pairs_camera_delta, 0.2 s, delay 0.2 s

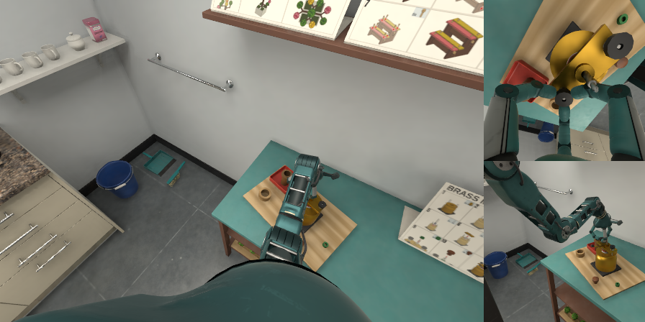R 250 116 861, 0 62 78, -65 59 -47, 26, tips 0 -23 137, 17 10 137, -18 10 137. Base. Camera 918, 0 -62 -78

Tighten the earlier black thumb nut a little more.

position x=+1 y=+1 z=+1 rotation rx=+0.1 ry=+17.6 rz=+22.9 grip=-21 thumb thumb_x=+0 thumb_y=+20 thumb_z=-13 index index_x=-22 index_y=-13 index_z=-21 middle middle_x=+23 middle_y=-13 middle_z=-21
